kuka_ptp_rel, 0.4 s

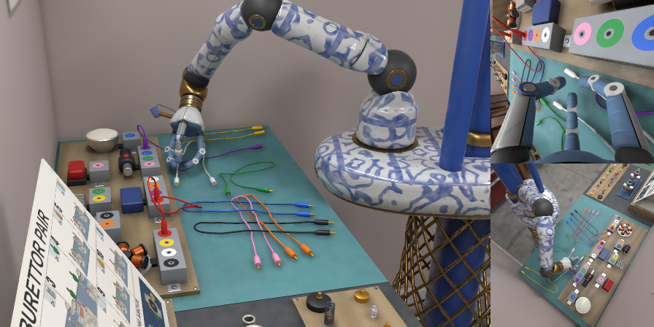R joints -2 60 -33 89 76 83 32, 568 4 861, 9 74 -67, -9 -66 -74, 24, tips 0 -20 147, 17 10 147, -17 9 146. Torso joints 538. Base. Camera 351 1390 1476, 4 -91 -41, -100 -4 1

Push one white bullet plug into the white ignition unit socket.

PTP_REL {A1 -2.03, A2 0.27, A3 1.72, A4 2.20, A5 2.39, A6 -3.30, A7 -0.26}
